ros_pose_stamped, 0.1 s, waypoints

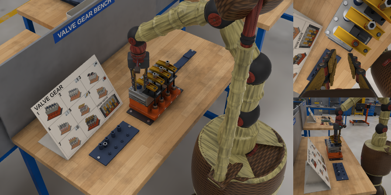R 510 101 228, 1 -1 -100, -70 -71 0, 30. Base. Camera -424 941 1451, 50 -47 -72, -70 -71 -2
pose: {position: {x: 0.5104, y: 0.1005, z: 0.2282}, orientation: {x: 0.925, y: -0.380, z: 0.007, w: 0.003}}
gripper: {position: 0.0298}
base: {forward: 0.0000, left: 0.0000, turn_left: 0.000}

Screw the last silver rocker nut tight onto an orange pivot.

pose: {position: {x: 0.5062, y: 0.1706, z: 0.1937}, orientation: {x: 1.000, y: 0.025, z: 0.006, w: 0.000}}
base: {forward: 0.0008, left: -0.0010, turn_left: 0.000}
